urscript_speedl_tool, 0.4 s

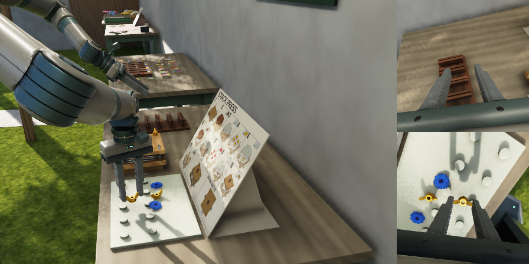R -198 542 900, 0 100 0, -84 0 -54, 39. L -227 412 1487, 76 64 9, 12 1 -99, 50. Base. Camera 596, -1 37 93, 100 2 0

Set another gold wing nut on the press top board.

speedl(in_tool([-0.172, -0.062, -0.085, 0.01, 0.00, -0.62]), a=5) # right
rq_move(189) # right
speedl(in_tool([0.000, 0.000, 0.000, 0.00, 0.00, 0.00]), a=5) # left
rq_move(155) # left
set_base([0.000, 0.000, 0.000])
